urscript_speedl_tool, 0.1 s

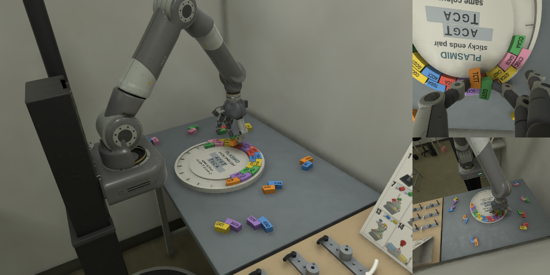R 68 638 1202, -1 100 2, -47 -2 88, 44, tips 0 -35 176, 30 100 174, 0 32 178, -30 104 173. Base. Camera 720, -4 47 88, 100 9 0

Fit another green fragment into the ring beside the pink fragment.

speedl(in_tool([0.208, 0.171, 0.006, -0.03, 0.02, -0.07]), a=5)
rq_move(207)
set_thumb([0.000, 0.000, 0.000])
set_index([0.000, 0.000, 0.000])
set_middle([0.000, 0.000, 0.000])
set_ring([0.000, 0.000, 0.000])
set_base([0.000, 0.000, 0.00])
